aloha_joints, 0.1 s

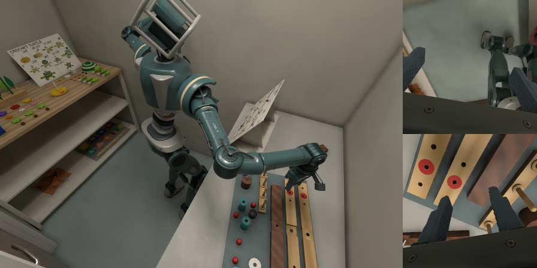R joints 102 116 -104 91 -95 87 75, 199 -658 133, 1 1 -100, -98 18 -1, 49. L joints 150 85 -114 125 -65 115 -136, 284 362 351, 1 1 -100, -1 -100 -1, 110. Torso joints 432. Base. Camera -358 -762 865, 43 56 -71, 79 -61 0
[2.616, 1.483, -1.998, 2.179, -1.132, 2.013, -2.374, 1.00, 1.778, 2.027, -1.810, 1.580, -1.651, 1.516, 1.316, 0.44, 0.432, 0.000, 0.000, 0.000]

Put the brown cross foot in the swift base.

[2.617, 1.482, -1.998, 2.178, -1.131, 2.014, -2.374, 1.00, 1.759, 2.110, -1.758, 1.562, -1.657, 1.541, 1.492, 0.44, 0.432, 0.000, 0.000, 0.000]
